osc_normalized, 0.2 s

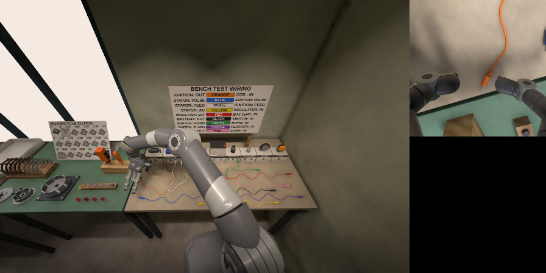R 631 407 69, -2 1 -100, -82 57 2, 43, tips 0 -34 158, 30 125 157, 0 32 160, -30 125 157. Base. Camera 21 138 906, 71 -17 -68, -23 -97 0

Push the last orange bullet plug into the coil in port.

[-0.030, 0.121, -0.123, 0.005, 0.017, 0.128, 0.43, 0.000, 0.000, 0.000, 0.000, 0.000, 0.000, 0.000, 0.000, 0.000, 0.000, 0.000, 0.000, 0.000, 0.000, 0.000]
